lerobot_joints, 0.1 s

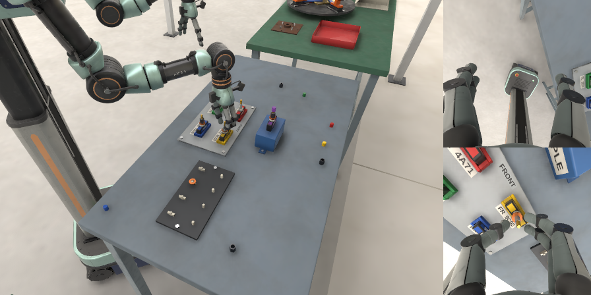R joints 11 -4 86 -7 -95 74, 485 -229 896, 3 -6 -100, 27 -96 7, 23, tips 0 -21 145, 12 20 146, -12 19 147. L joints 19 4 93 4 -111 109, 509 259 994, 0 0 -100, 31 -95 0, 126, tips 0 75 145, 12 -74 147, -12 -74 147. Torso joints 885. Base. Camera 231 -929 1512, 23 67 -70, 94 -33 0
{"right_j1.pos": 10.6, "right_j2.pos": -3.6, "right_j3.pos": 85.7, "right_j4.pos": -7.3, "right_j5.pos": -94.5, "right_j6.pos": 74.1, "right_grip.pos": 18, "right_thumb_x.pos": 0.0, "right_thumb_y.pos": -20.7, "right_thumb_z.pos": 145.1, "right_index_x.pos": 11.5, "right_index_y.pos": 19.6, "right_index_z.pos": 146.2, "right_middle_x.pos": -11.5, "right_middle_y.pos": 19.5, "right_middle_z.pos": 146.7, "left_j1.pos": 18.7, "left_j2.pos": 3.6, "left_j3.pos": 93.0, "left_j4.pos": 3.6, "left_j5.pos": -111.4, "left_j6.pos": 108.5, "left_grip.pos": 100, "left_thumb_x.pos": 0.0, "left_thumb_y.pos": 75.1, "left_thumb_z.pos": 145.5, "left_index_x.pos": 11.5, "left_index_y.pos": -74.1, "left_index_z.pos": 146.5, "left_middle_x.pos": -11.5, "left_middle_y.pos": -74.1, "left_middle_z.pos": 146.5, "t1.pos": 884.7, "forward.pos": 0.0, "left.pos": 0.0, "turn_left.pos": 0.0}

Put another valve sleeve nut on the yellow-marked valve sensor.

{"right_j1.pos": 9.8, "right_j2.pos": -0.9, "right_j3.pos": 91.8, "right_j4.pos": -4.6, "right_j5.pos": -99.5, "right_j6.pos": 70.0, "right_grip.pos": 16, "right_thumb_x.pos": 0.0, "right_thumb_y.pos": -19.1, "right_thumb_z.pos": 144.6, "right_index_x.pos": 11.5, "right_index_y.pos": 18.2, "right_index_z.pos": 145.8, "right_middle_x.pos": -11.5, "right_middle_y.pos": 17.7, "right_middle_z.pos": 146.2, "left_j1.pos": 18.7, "left_j2.pos": 3.5, "left_j3.pos": 93.0, "left_j4.pos": 3.5, "left_j5.pos": -111.4, "left_j6.pos": 108.5, "left_grip.pos": 100, "left_thumb_x.pos": 0.0, "left_thumb_y.pos": 75.2, "left_thumb_z.pos": 145.4, "left_index_x.pos": 11.5, "left_index_y.pos": -74.1, "left_index_z.pos": 146.5, "left_middle_x.pos": -11.5, "left_middle_y.pos": -74.1, "left_middle_z.pos": 146.5, "t1.pos": 884.6, "forward.pos": 0.1, "left.pos": 0.0, "turn_left.pos": 0.0}
